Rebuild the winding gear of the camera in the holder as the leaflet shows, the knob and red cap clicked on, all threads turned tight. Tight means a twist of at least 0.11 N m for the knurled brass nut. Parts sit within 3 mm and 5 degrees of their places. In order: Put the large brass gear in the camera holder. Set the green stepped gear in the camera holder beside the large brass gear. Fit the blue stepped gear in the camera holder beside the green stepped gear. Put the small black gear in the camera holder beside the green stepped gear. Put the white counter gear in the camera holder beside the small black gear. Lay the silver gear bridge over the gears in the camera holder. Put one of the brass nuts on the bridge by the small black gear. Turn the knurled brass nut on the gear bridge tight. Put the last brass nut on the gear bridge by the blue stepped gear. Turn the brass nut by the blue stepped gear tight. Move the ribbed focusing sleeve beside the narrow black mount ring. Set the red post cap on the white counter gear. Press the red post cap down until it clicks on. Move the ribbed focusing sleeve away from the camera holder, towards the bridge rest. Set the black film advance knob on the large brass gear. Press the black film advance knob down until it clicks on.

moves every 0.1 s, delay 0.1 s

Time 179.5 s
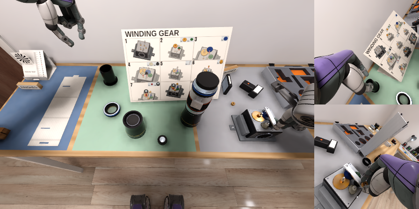C557 R605601298500600500599500512005t509536624i524555624m506557625r489543555e628531245 L447550335500600500451500413011t515472624i515435626m506456574r490460566e385518261 E500557

R501500501499542500500
R501500501499529500500t515523491i497491496
R501501501499515500500
Rt507517493m500491495
R500504502
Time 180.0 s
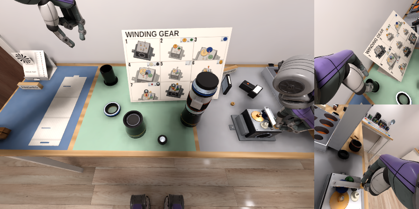C557 R605601298501600500591499458000t510542622i523552623m506555625r489543555e626530254 L447550336500600500451500413011t515472624i515435626m506456574r490460566e385519262 E500557

R500504502500500501500
R500504502500499501500t507516494i499495498m499492496r500500501
R500504502500497501500t506507498i500501500m499497498r501499504
R500504502500492501500t506494501i501508501m500505500r501497507
R500504502500483501500t506488502i501511502m500509501r500499506
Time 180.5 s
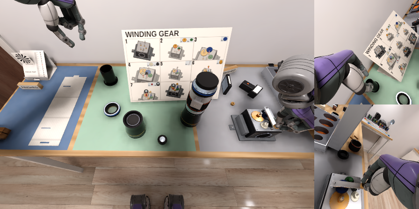C557 R605601298501600500593499463000t510542622i523554623m506556624r490541559e626530254 L447550336500600500451500413011t515472624i515435626m506456574r490460566e385519262 E500557

R501504501500471501500t506486503i501511502m501509501r500499506
R500504500499457502500t506485503m500505501r500500504
R498505500499447502500t507485503i500501500m500501500
R498505499500442501500t506485503
R498505498500440500500t505485503e502497433
